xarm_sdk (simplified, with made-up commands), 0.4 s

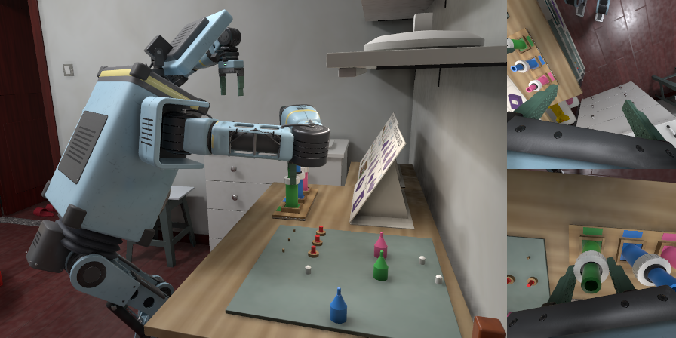R 473 -241 126, 0 0 -100, 60 80 -1, 51. L 484 120 403, 0 0 -100, 0 100 0, 110. Base. Camera -384 -1179 476, 58 78 -24, 80 -60 -3
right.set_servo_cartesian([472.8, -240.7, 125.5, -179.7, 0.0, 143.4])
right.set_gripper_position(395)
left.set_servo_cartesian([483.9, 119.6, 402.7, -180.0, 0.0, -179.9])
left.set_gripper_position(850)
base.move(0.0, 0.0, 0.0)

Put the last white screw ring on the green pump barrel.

right.set_servo_cartesian([472.9, -240.7, 125.6, -179.7, 0.0, 125.9])
right.set_gripper_position(318)
left.set_servo_cartesian([484.0, 119.6, 402.6, -180.0, 0.0, -179.9])
base.move(0.0, 0.1, 0.0)
